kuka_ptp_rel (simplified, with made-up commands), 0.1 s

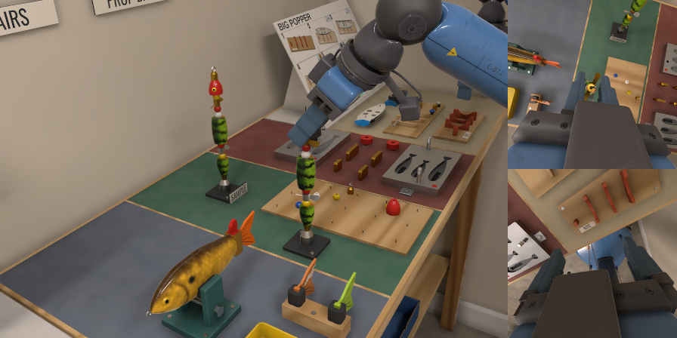R joints -31 23 88 0 -110 31, 496 32 122, 0 0 -100, 0 -100 0, 94. L joints 58 15 107 21 -89 -29, 430 622 209, 57 24 -79, 38 -92 0, 24. Torso joints 787. Base. Camera -66 1063 489, 73 -51 -46, -59 -80 -6

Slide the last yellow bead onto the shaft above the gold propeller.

; hold
